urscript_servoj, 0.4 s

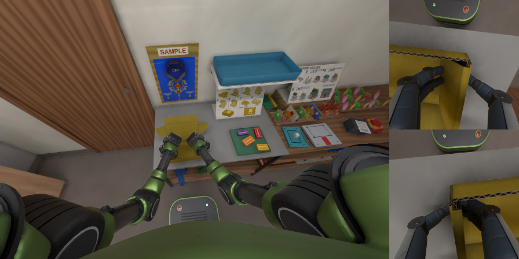R joints -24 10 72 -34 -97 -67, 477 -103 798, 0 4 -100, -3 100 4, 3, tips 0 -8 142, 12 12 145, -12 13 145. L joints -20 5 82 -33 -101 -69, 467 131 822, 1 -8 -100, -5 99 -8, 36, tips 0 27 144, 12 -26 146, -12 -26 146. Torso joints 733. Base. Head -6 57. Camera 102 -7 1725, 54 -5 -84, -10 -99 0
servoj([-0.4275, 0.1672, 1.2571, -0.6009, -1.6893, -1.1630]) # right
rq_move(249) # right
set_thumb([0.000, -0.008, 0.142]) # right
set_index([0.012, 0.012, 0.145]) # right
set_middle([-0.012, 0.013, 0.145]) # right
servoj([-0.3491, 0.0933, 1.4283, -0.5697, -1.7546, -1.2049]) # left
rq_move(182) # left
set_thumb([0.000, 0.027, 0.144]) # left
set_index([0.012, -0.026, 0.146]) # left
set_middle([-0.012, -0.026, 0.146]) # left
set_torso([0.733])
set_base([0.000, 0.000, 0.0000])
set_head([-0.1004, 1.0001])

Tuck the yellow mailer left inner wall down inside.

servoj([-0.4308, 0.1694, 1.2469, -0.6060, -1.6868, -1.1567]) # right
rq_move(255) # right
set_thumb([0.000, 0.018, 0.124]) # right
set_index([0.012, -0.007, 0.137]) # right
set_middle([-0.012, -0.005, 0.137]) # right
servoj([-0.3032, 0.0759, 1.4353, -0.5340, -1.7081, -1.2351]) # left
rq_move(208) # left
set_thumb([0.000, 0.020, 0.143]) # left
set_index([0.012, -0.020, 0.145]) # left
set_middle([-0.012, -0.018, 0.145]) # left
set_base([0.000, 0.000, 0.0005])
set_head([-0.0978, 0.9999])
